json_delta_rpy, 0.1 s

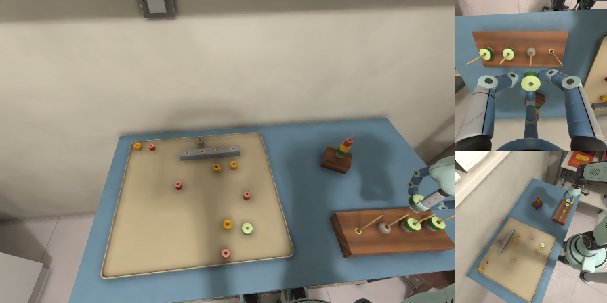R 202 -273 1017, 0 0 -100, 55 84 0, 29, tips 0 -23 146, 19 11 147, -21 11 147. Base. Camera 50 201 1469, 61 -7 -79, -11 -99 0

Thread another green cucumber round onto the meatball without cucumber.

{"arm": {"position": {"x": -3.0, "y": 0.4, "z": -6.0}, "grip": 0.10}}
